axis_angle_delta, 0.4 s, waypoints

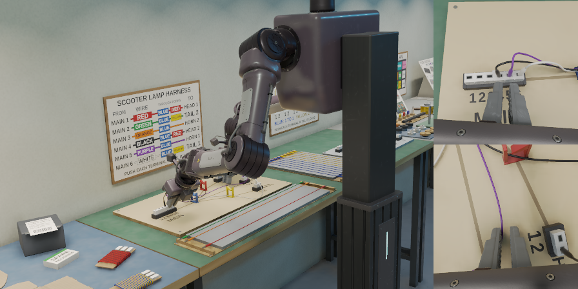R 556 -41 812, 1 26 -97, 100 -4 0, 11. L 455 292 837, 66 -2 -75, -3 -100 1, 8. Base. Camera -939 1242 1442, 75 -62 -24, -65 -76 -5

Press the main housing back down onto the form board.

right position: 0.0 -0.1 0.0; rotation: 0.31 0.15 -0.94 0.9
left position: 0.3 1.6 1.2; rotation: -0.03 0.97 0.23 16.4; gripper: 0.0
base: 0.1 0.0 0.0
